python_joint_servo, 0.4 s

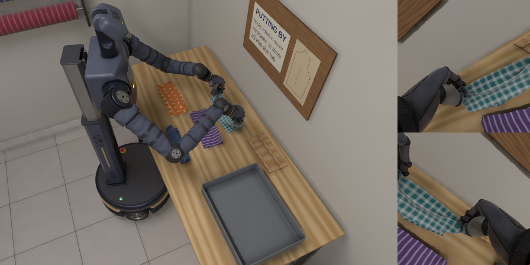R joints 48 30 -44 92 43 -71 22, 626 -126 131, 0 9 -100, 94 34 3, 0, tips 14 47 123, 22 51 126, 2 48 126, -13 47 121, -28 49 109. L joints 41 12 -45 102 4 -102 64, 573 66 134, 6 -6 -100, -94 -34 -3, 0, tips 13 -46 121, 19 -57 126, 3 -55 124, -12 -50 122, -28 -53 109. Torso joints 700. Base. Camera 300 -1175 1414, 8 60 -79, 99 -12 1
right.servo_j([0.833, 0.517, -0.769, 1.607, 0.744, -1.236, 0.391])
right.gripper.move(0.000)
right.move_thumb(0.014, 0.047, 0.123)
right.move_index(0.022, 0.051, 0.126)
right.move_middle(0.002, 0.048, 0.126)
right.move_ring(-0.013, 0.047, 0.121)
right.move_little(-0.028, 0.049, 0.109)
left.servo_j([0.717, 0.212, -0.790, 1.782, 0.078, -1.777, 1.118])
left.gripper.move(0.000)
left.move_thumb(0.013, -0.046, 0.121)
left.move_index(0.019, -0.057, 0.126)
left.move_middle(0.003, -0.055, 0.124)
left.move_ring(-0.012, -0.050, 0.122)
left.move_little(-0.028, -0.053, 0.109)
torso.move(0.700)
base.move(0.000, 0.000, 0.000)

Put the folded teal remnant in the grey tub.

right.servo_j([0.789, 0.535, -0.762, 1.609, 0.784, -1.189, 0.350])
right.move_thumb(0.020, 0.076, 0.105)
right.move_index(0.019, 0.030, 0.116)
right.move_middle(0.005, 0.037, 0.120)
right.move_little(-0.027, 0.050, 0.109)
left.servo_j([0.717, 0.212, -0.791, 1.780, 0.078, -1.776, 1.118])
left.move_thumb(0.019, -0.071, 0.107)
left.move_index(0.020, -0.037, 0.117)
left.move_middle(0.004, -0.048, 0.121)
